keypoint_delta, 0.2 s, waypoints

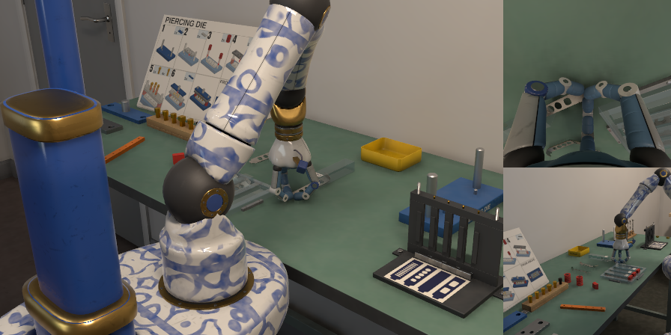R 57 665 1356, 1 100 0, -96 0 28, 4, tips 0 -14 132, 3 2 129, -11 8 132. Base. Camera 663, -2 40 92, 100 4 0

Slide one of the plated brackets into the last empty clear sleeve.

R504497505496501502505500499t500503499i500501499m502497499 B500500500
